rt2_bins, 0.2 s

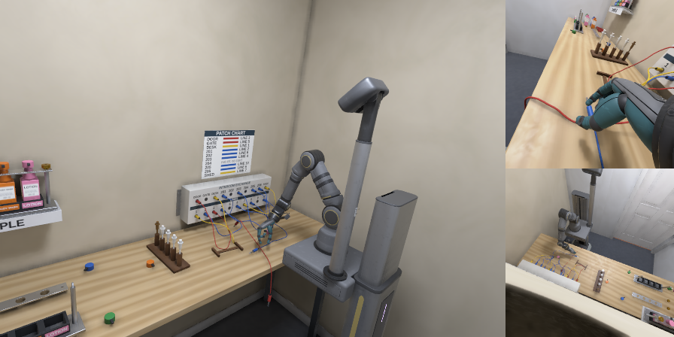R 348 117 62, -36 21 -91, 49 87 1, 15, tips 13 20 104, 13 59 105, 5 36 62. Base. Camera -492 1087 777, 69 -68 -26, -68 -73 11

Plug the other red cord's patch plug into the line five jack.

0 126 129 124 128 128 128 208 128 128 128 128 128 128 128 128 128 128 128 128
